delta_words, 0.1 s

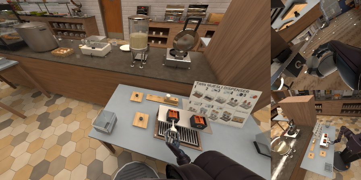R 211 531 188, 26 -28 92, -96 0 27, 30, tips 13 17 104, 21 60 105, 5 60 105, -8 36 47, -18 35 43. Base. Head -14 46. Camera 713, 0 72 70, 100 0 0

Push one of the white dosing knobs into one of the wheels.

R right 1 away 4 close 14t501515497i499492498m500493498r500499500l501499501 B500500500 E501500
